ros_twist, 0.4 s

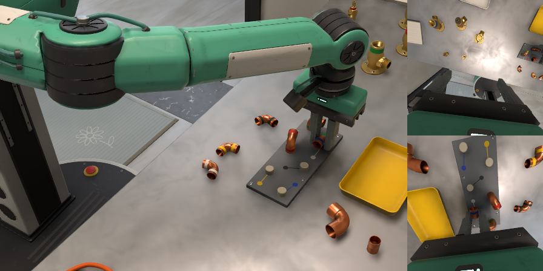R 701 87 30, 0 1 -100, -100 9 0, 16. L 603 374 245, 0 0 -100, 0 -100 0, 110. Camera 904 -583 688, -41 60 -69, 85 52 -5

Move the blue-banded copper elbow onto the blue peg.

right_twist: {linear: {x: 0.000, y: -0.001, z: 0.042}, angular: {x: 0.00, y: 0.00, z: 0.04}}
right_gripper: {position: 0.000}
left_twist: {linear: {x: 0.000, y: 0.000, z: 0.000}, angular: {x: 0.00, y: 0.00, z: 0.00}}
left_gripper: {position: 0.110}
